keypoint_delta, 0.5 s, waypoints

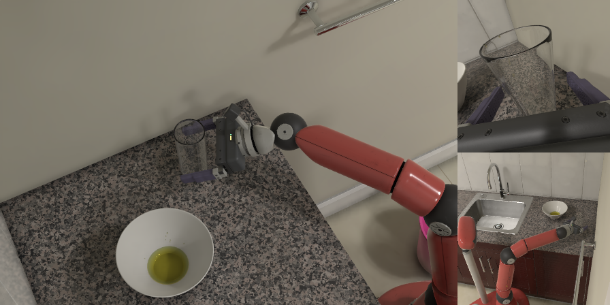R -132 1349 870, -95 32 -1, -1 0 100, 110. Camera 1417, -3 84 54, 100 3 0

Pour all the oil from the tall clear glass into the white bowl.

R585465500500502500500498500
